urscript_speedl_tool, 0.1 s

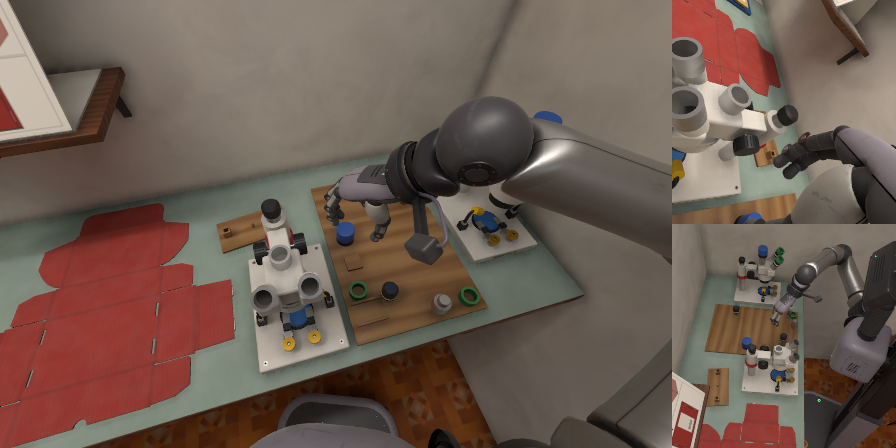R 28 323 232, -1 100 1, -85 -1 53, 47, tips 13 10 104, 20 70 105, 6 70 105, -9 34 55. Base. Camera 588, 0 81 59, 100 0 0

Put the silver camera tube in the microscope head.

speedl(in_tool([-0.055, -0.117, 0.059, -0.03, 0.02, -0.67]), a=5)
rq_move(102)
set_thumb([0.000, 0.000, 0.000])
set_index([0.000, 0.000, 0.000])
set_middle([0.000, 0.000, 0.000])
set_ring([0.000, 0.000, 0.000])
set_base([0.000, 0.000, 0.00])
